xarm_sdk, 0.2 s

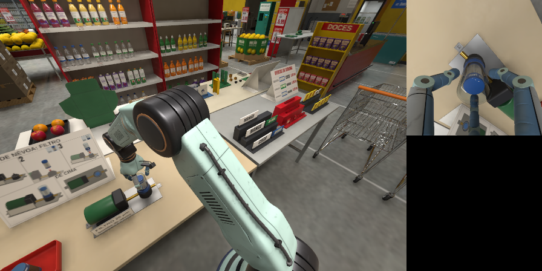R 524 163 125, 0 0 -100, -27 96 0, 63, tips 0 -39 147, 34 20 146, -34 20 146. Base. Camera 38 160 718, 61 -45 -65, -59 -80 0
arm.set_servo_cartesian([523.7, 163.3, 124.6, -179.8, 0.1, -164.5])
arm.set_gripper_position(374)
arm.move_thumb(0.0, -39.4, 146.8)
arm.move_index(33.8, 19.5, 146.2)
arm.move_middle(-34.0, 19.9, 146.4)
base.move(0.0, 0.0, 0.0)

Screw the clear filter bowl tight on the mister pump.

arm.set_servo_cartesian([523.7, 163.1, 124.7, -179.8, 0.1, -158.7])
arm.set_gripper_position(375)
arm.move_thumb(0.0, -39.4, 146.9)
arm.move_index(33.6, 19.3, 146.2)
arm.move_middle(-34.5, 20.0, 146.4)
base.move(-0.1, 0.1, 0.0)
